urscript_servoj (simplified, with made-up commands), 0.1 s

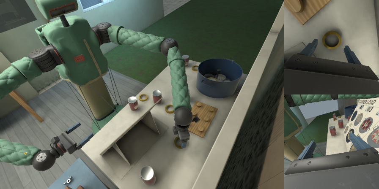R joints 88 75 -109 112 -7 60 -107, 602 -288 991, -17 98 -14, 99 17 0, 110. L joints 84 24 -97 69 88 -79 101, 947 95 838, 0 0 -100, 82 -58 0, 87. Torso joints 654. Base. Camera 1180 -261 1621, -60 40 -70, 66 74 -14
right: servoj([1.5393, 1.3085, -1.9023, 1.9611, -0.1264, 1.0473, -1.8708])
right: rq_move(0)
left: servoj([1.4592, 0.4108, -1.6934, 1.2073, 1.5331, -1.3748, 1.7595])
left: rq_move(53)
set_torso([0.654])
set_base([0.000, 0.000, 0.0000])

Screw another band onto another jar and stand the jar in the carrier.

left: servoj([1.4560, 0.4095, -1.6937, 1.2048, 1.5312, -1.3725, 1.7587])
set_base([0.000, 0.000, 0.0001])
